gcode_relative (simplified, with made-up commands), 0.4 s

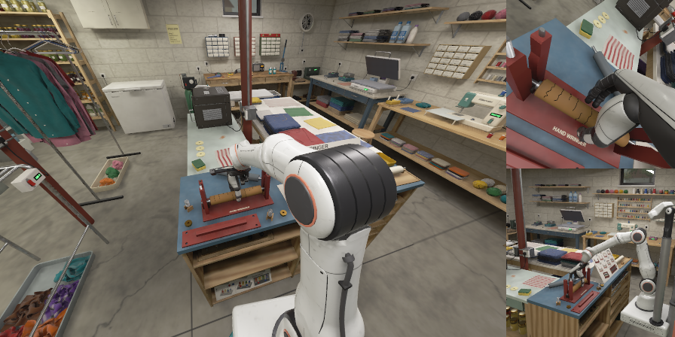R 605 132 70, -17 -3 -98, 97 15 -18, 60, tips 21 26 177, 34 107 178, 9 108 178, -14 57 94, -30 55 85. Base. Camera 27 143 676, 77 -13 -62, -16 -99 0

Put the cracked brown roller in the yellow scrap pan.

G91 G1 X0.0 Y0.0 Z0.0 A0.0 B0.0 C0.0 S42.8
M100 (thumb) 0.2 6.0 0.0
M100 (index) 0.0 -7.6 0.0
M100 (middle) 0.0 -6.4 0.0
